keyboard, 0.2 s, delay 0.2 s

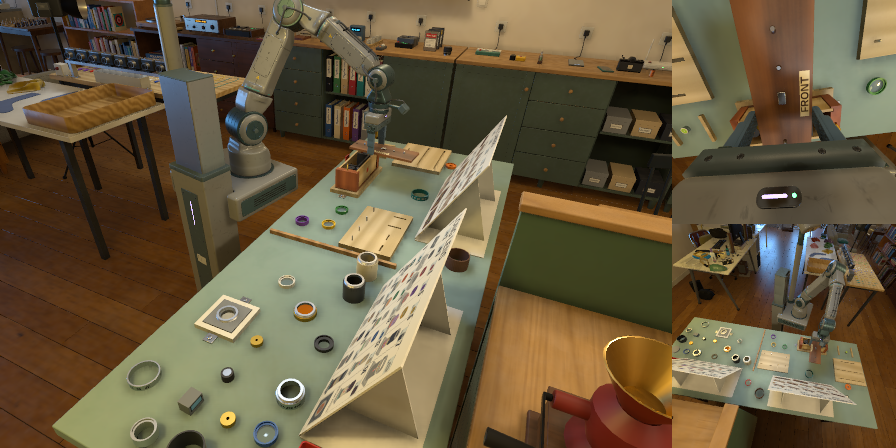R 145 536 1313, 0 100 0, -48 0 -88, 77. Base. Camera 680, 1 54 84, 100 -2 0

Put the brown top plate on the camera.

> a7 r3 w10 e15 x10
